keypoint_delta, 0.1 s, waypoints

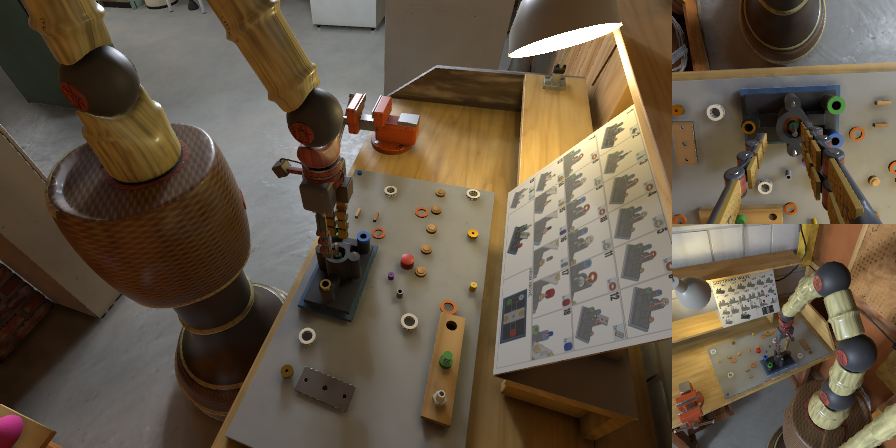R -54 570 472, 0 100 0, 34 0 94, 44. Base. Camera 1522, -6 74 67, 100 8 0

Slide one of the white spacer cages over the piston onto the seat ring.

R464513422499499499499500499 B500500501
